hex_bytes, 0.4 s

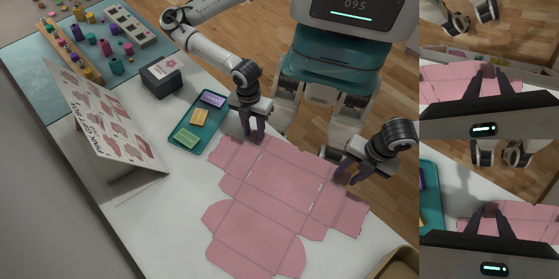R 104 886 599, 14 99 -9, 84 -17 -52, 40. L 361 883 436, -14 99 9, 83 17 -52, 40. Base. Camera 910, -4 84 55, 100 5 0

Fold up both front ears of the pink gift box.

80386D83C800800800AFE80179283F800800800B04800800800
